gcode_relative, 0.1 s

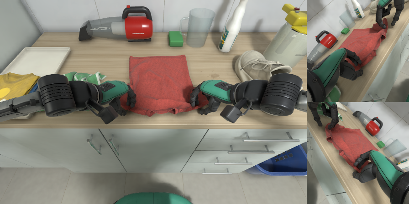R 408 -148 903, 8 14 -99, 85 50 14, 21, tips 15 29 124, 24 65 125, 6 65 125, -10 41 65, -21 39 59. L 403 86 905, 7 -15 -99, -86 50 -14, 20, tips 15 -29 125, 23 -64 125, 6 -64 125, -10 -40 66, -22 -40 59. Base. Head 0 46. Camera 131 0 1293, 60 0 -80, 0 -100 0

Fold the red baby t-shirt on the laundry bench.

T1 G91 G1 X-6.1 Y-1.3 Z0.1 A-0.8 B1.2 C0.0 S24.8
T1 M100 (thumb) -0.1 -1.3 0.0
T1 M100 (middle) 0.0 1.4 0.0
T2 G91 G1 X-5.8 Y1.6 Z0.1 A0.8 B1.3 C0.0 S24.4
T2 M100 (thumb) -0.1 1.3 0.0
T2 M100 (index) 0.0 -1.2 0.1
